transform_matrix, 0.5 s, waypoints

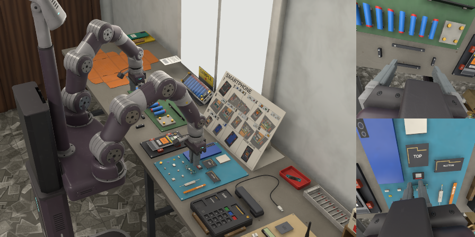R 461 -142 40, -1 0 -100, 12 -99 0, 16. L 407 348 134, 0 0 -100, 0 -100 0, 94. Base. Camera -323 -1472 1354, 38 72 -58, 89 -46 0
right matrix: 0.993 0.115 -0.008 0.461 0.115 -0.993 -0.002 -0.142 -0.008 0.001 -1.000 0.040; gripper: 0.016
left matrix: 1.000 0.000 -0.002 0.407 0.000 -1.000 0.001 0.348 -0.002 -0.001 -1.000 0.134; gripper: 0.094
base: 0.000 0.000 0.000

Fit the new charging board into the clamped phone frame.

right matrix: 0.995 0.101 -0.001 0.442 0.101 -0.995 0.000 -0.147 -0.001 0.000 -1.000 0.020
